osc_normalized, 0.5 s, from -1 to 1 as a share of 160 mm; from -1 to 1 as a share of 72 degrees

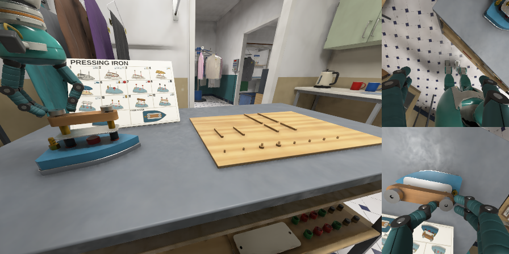R 582 -105 141, 4 1 -100, 28 96 2, 32, tips 0 -25 146, 12 24 147, -12 24 147. L 338 155 307, 0 0 -100, 0 -100 0, 126, tips 0 75 145, 12 -74 147, -12 -74 147. Base. Head -52 23. Camera 165 -73 211, 57 -72 -39, -78 -62 0

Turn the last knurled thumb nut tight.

[0.005, -0.005, -0.017, 0.000, 0.000, -0.010, 0.92, 0.000, 0.036, 0.000, 0.000, -0.034, 0.001, 0.000, -0.028, 0.000, 0.000, 0.000, 0.000, 0.000, 0.000, 0.000, -1.00, 0.000, 0.000, 0.000, 0.000, 0.000, 0.000, 0.000, 0.000, 0.000, 0.000, 0.000, 0.000, 0.000, 0.000]
